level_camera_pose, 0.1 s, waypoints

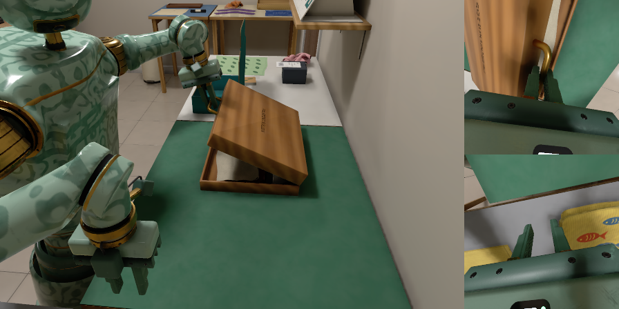R -167 449 300, 0 100 -2, 100 0 -7, 30. L -66 404 859, 27 96 -4, -96 28 9, 10. Base. Camera 1360, -1 56 83, 100 1 0
R458612325500600498600500493030 L484601465527596496404528509010 B500500500

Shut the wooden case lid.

R458612325501600498600499494030 L476618466511599499401511510007
